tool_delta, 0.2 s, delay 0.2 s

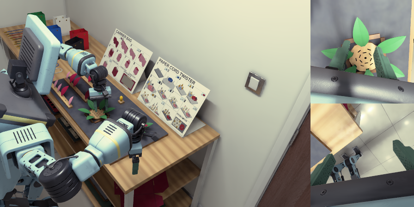R -19 854 739, 0 100 0, 25 0 -97, 110. L -212 967 1183, 5 99 -14, -96 1 -27, 46. Base. Camera 1062, 5 61 79, 100 -9 0

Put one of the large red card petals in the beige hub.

R500500500 L457511494486497602500
